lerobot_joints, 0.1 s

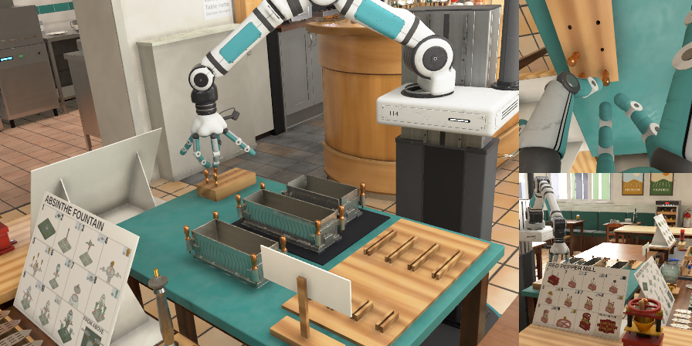R joints 50 47 79 0 53 -72, 472 -484 959, 0 0 -100, 92 38 0, 24, tips 0 -20 147, 113 -37 129, 12 16 146, -12 16 147, -113 -37 129. Torso joints 745. Base. Camera 1520 599 1497, -70 -61 -37, -62 78 -9
{"j1.pos": 49.6, "j2.pos": 47.5, "j3.pos": 79.2, "j4.pos": 0.0, "j5.pos": 53.3, "j6.pos": -72.2, "grip.pos": 15, "thumb_x.pos": 0.0, "thumb_y.pos": -19.9, "thumb_z.pos": 146.7, "index_x.pos": 112.6, "index_y.pos": -36.7, "index_z.pos": 129.3, "middle_x.pos": 11.9, "middle_y.pos": 15.8, "middle_z.pos": 146.5, "ring_x.pos": -11.5, "ring_y.pos": 16.0, "ring_z.pos": 146.5, "little_x.pos": -112.7, "little_y.pos": -36.8, "little_z.pos": 129.3, "t1.pos": 744.9, "forward.pos": 0.0, "left.pos": 0.0, "turn_left.pos": 0.0}

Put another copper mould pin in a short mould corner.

{"j1.pos": 49.6, "j2.pos": 47.9, "j3.pos": 79.2, "j4.pos": 0.0, "j5.pos": 53.0, "j6.pos": -72.1, "grip.pos": 15, "thumb_x.pos": 0.0, "thumb_y.pos": -20.0, "thumb_z.pos": 147.0, "index_x.pos": 112.2, "index_y.pos": -36.7, "index_z.pos": 129.7, "middle_x.pos": 12.0, "middle_y.pos": 15.9, "middle_z.pos": 146.4, "ring_x.pos": -11.2, "ring_y.pos": 15.6, "ring_z.pos": 146.7, "little_x.pos": -112.2, "little_y.pos": -36.6, "little_z.pos": 129.7, "t1.pos": 744.9, "forward.pos": 0.1, "left.pos": -0.2, "turn_left.pos": 0.0}
